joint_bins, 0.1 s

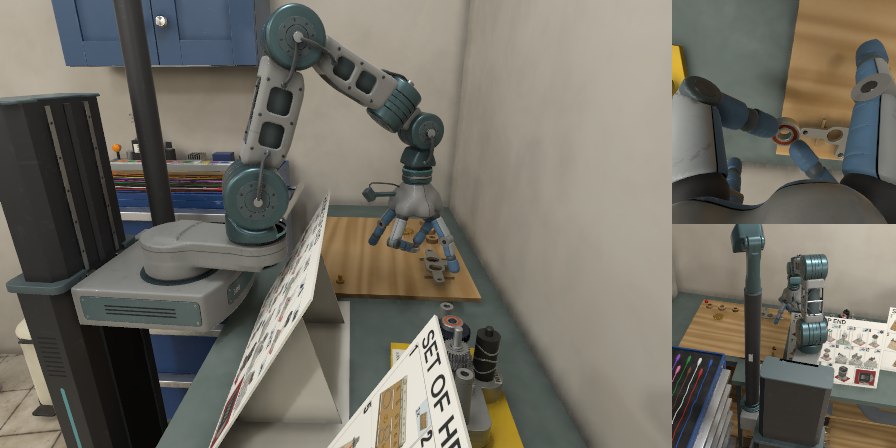R joints 4 -27 10 120 0 50 -33, 525 109 920, 0 0 -100, 58 82 1, 22, tips 0 -20 128, 103 0 154, 0 21 128, -98 0 156. Torso joints 573. Base. Camera 447 -700 1292, -10 93 -36, 99 11 0

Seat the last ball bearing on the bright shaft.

137 132 126 128 126 130 121 11 128 128 128 128 128 128 128 128 128 128 128 128 128 128 128 128
